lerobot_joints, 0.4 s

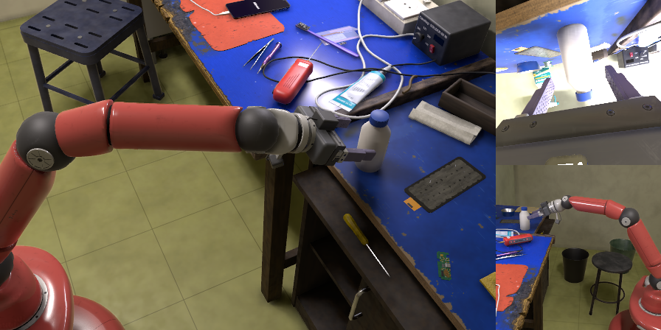R joints 77 29 -17 64 50 30 -47, 166 -750 828, 31 -85 -42, 94 34 0, 83. Torso joints 152. Camera -529 -530 1524, 67 -2 -74, -3 -100 0
{"j1.pos": 76.6, "j2.pos": 29.2, "j3.pos": -16.5, "j4.pos": 64.5, "j5.pos": 49.6, "j6.pos": 30.2, "j7.pos": -47.0, "grip.pos": 75, "t1.pos": 151.9}

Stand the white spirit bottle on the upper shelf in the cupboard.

{"j1.pos": 76.6, "j2.pos": 39.1, "j3.pos": -18.0, "j4.pos": 51.5, "j5.pos": 48.4, "j6.pos": 32.1, "j7.pos": -41.8, "grip.pos": 66, "t1.pos": 151.9}
